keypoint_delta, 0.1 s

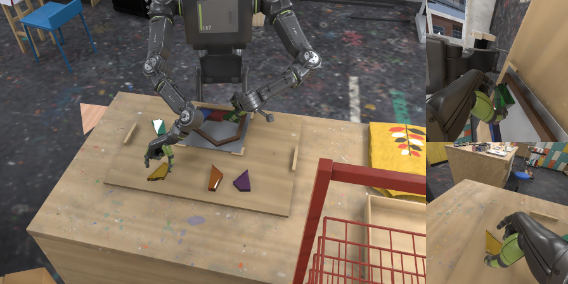R -241 1048 924, -14 89 -43, -96 -1 29, 47, tips 15 4 124, 15 89 126, 6 43 74, -10 40 66, -22 39 60. L 40 1054 1200, -52 83 18, -34 -1 -94, 30, tips 15 -15 124, 15 -75 125, 6 -45 62, -10 -43 56, -22 -42 51. Base. Camera 1111, -3 71 70, 100 4 0

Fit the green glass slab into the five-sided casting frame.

R500500500504500498496500501t500499500i500500499m500500500r500500500l500500500 L501507501505499514495499486t501482497i502518496m500500500r500500500l501500500 B500500500
